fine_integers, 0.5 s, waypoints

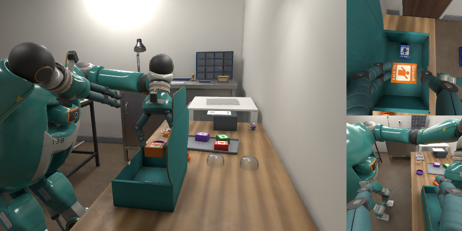R 384 -175 245, -14 88 -46, 99 17 2, 126, tips 0 -75 146, 12 74 147, -12 74 147. L 550 -138 120, 4 -45 -89, -100 -10 1, 47, tips 0 32 145, 12 -32 146, -12 -32 146. Base. Camera 772 -741 363, -26 93 -24, 96 26 -2
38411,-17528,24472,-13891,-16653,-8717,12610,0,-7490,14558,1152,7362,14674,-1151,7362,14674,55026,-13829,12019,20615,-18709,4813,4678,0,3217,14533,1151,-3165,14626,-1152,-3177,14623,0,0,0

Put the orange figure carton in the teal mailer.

38363,-17505,24530,-13901,-16627,-8717,12610,0,-7487,14559,1151,7360,14675,-1152,7360,14675,55149,-14348,11991,20358,-18941,4842,3179,0,2406,14355,1151,-2451,14476,-1151,-2462,14474,-27,-7,-3
